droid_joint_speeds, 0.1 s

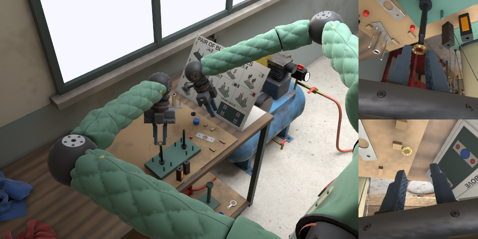R joints 96 49 -117 95 99 -90 17, 739 -375 95, -38 -18 -91, 43 -90 0, 34. L joints 92 14 -104 86 -77 101 -156, 737 -48 160, -30 35 -89, -75 -66 0, 20. Torso joints 635. Camera 85 551 1050, 51 -55 -66, -74 -67 -1

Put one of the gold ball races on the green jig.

[-0.09, -0.04, -0.06, 0.03, -0.02, 0.04, 0.07, 0.69, 0.03, 0.01, 0.02, 0.02, 0.03, 0.03, 0.01, 1.00, -0.032]
